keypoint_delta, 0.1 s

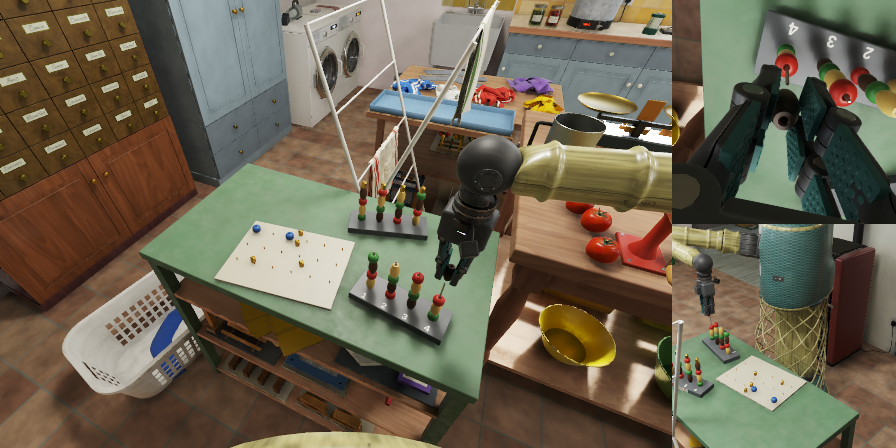R 223 488 404, 0 100 0, -84 1 55, 17. Base. Head 0 43. Camera 680, 0 68 74, 100 0 0

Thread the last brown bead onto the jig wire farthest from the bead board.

R499500499497499502504499497 B500500500
